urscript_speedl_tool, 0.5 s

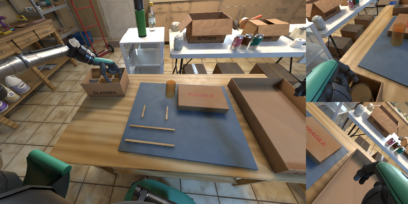R 452 268 210, 0 100 0, -4 0 100, 60, tips 15 9 124, 23 84 125, 7 85 125, -10 40 66, -21 39 60. L -234 369 504, 28 91 -31, -73 -1 -68, 33, tips 15 -13 125, 15 -79 126, 6 -44 73, -9 -41 62, -21 -40 56. Base. Head 20 40. Camera 473, -4 75 65, 100 6 0

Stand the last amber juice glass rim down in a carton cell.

speedl(in_tool([0.000, 0.000, 0.000, 0.00, 0.00, 0.00]), a=5) # right
rq_move(95) # right
set_thumb([0.000, 0.000, 0.000]) # right
set_index([0.000, 0.000, 0.000]) # right
set_middle([0.000, 0.000, 0.000]) # right
set_ring([0.000, 0.000, 0.000]) # right
set_little([0.000, 0.000, 0.000]) # right
speedl(in_tool([0.119, -0.079, -0.015, 0.01, -0.32, -0.35]), a=5) # left
rq_move(150) # left
set_thumb([0.000, 0.005, 0.000]) # left
set_index([0.000, -0.005, 0.000]) # left
set_middle([0.000, 0.000, 0.000]) # left
set_ring([-0.002, 0.000, 0.005]) # left
set_little([-0.001, 0.000, 0.004]) # left
set_base([0.000, 0.000, 0.000])
set_head([0.00, 0.00])
